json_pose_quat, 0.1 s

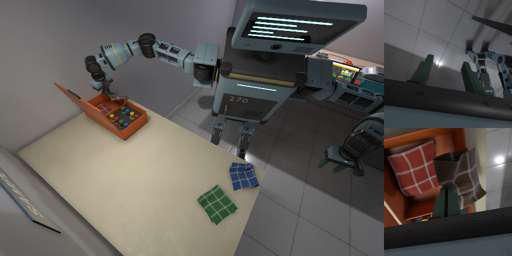R 74 -819 137, -12 4 -99, -92 37 13, 3. L 336 389 151, -6 2 -100, -18 -98 0, 54. Base. Camera 851 -185 831, -66 -8 -74, -19 98 6
{"right": {"position": [0.074, -0.819, 0.137], "rotation": [0.040, 0.560, -0.826, -0.052], "gripper": 0.003}, "left": {"position": [0.336, 0.389, 0.151], "rotation": [0.005, -0.995, 0.091, 0.033], "gripper": 0.054}, "base": [0.000, 0.000, 0.000]}

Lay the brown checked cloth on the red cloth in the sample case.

{"right": {"position": [0.091, -0.826, 0.128], "rotation": [0.041, 0.559, -0.827, -0.051], "gripper": 0.000}, "left": {"position": [0.336, 0.389, 0.150]}}
